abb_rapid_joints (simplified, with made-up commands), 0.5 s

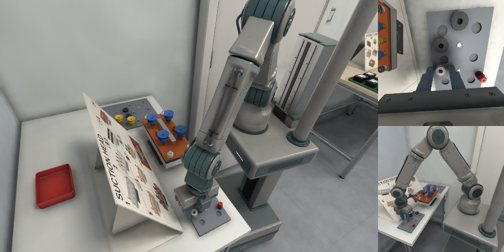R joints -42 34 -4 113 4 33 116, 422 294 25, 0 0 -100, -99 -17 0, 33. Torso joints 526. Base. Camera 586 591 621, -30 -72 -63, -94 33 7
MoveAbsJ [-42.1,33.8,-3.7,113.1,3.7,33.1,116.0], v10, fine, tool0;
g_MoveTo 32.7;
Set_torso [526.1];
Set_base [0.0,0.0,0.0];

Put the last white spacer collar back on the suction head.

MoveAbsJ [-42.1,33.8,-3.7,113.0,3.7,33.2,116.0], v10, fine, tool0;
g_MoveTo 0.0;
Set_base [0.0,0.1,0.0];
